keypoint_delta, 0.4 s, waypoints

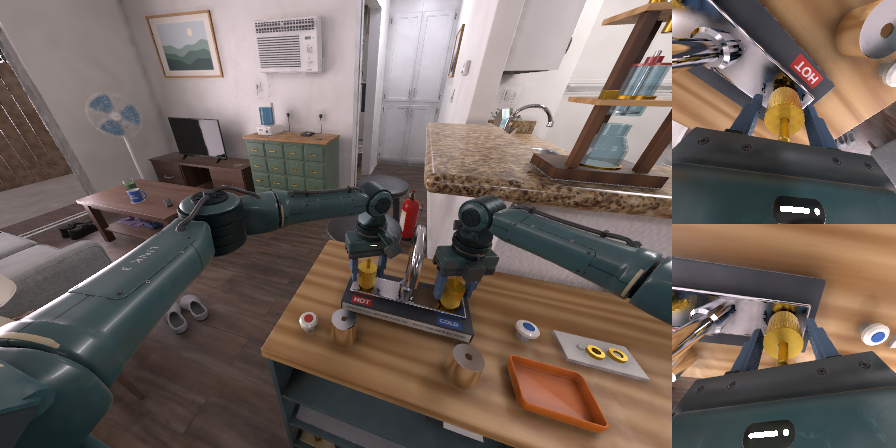R 270 416 387, -1 100 1, 100 1 4, 58. L 80 417 449, 0 100 0, -98 0 -18, 58. Base. Camera 494, 0 51 86, 100 0 0

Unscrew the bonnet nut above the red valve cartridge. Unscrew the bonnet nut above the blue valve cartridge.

R500501499549499530448499471 L499500501547501535455500463 B500500500
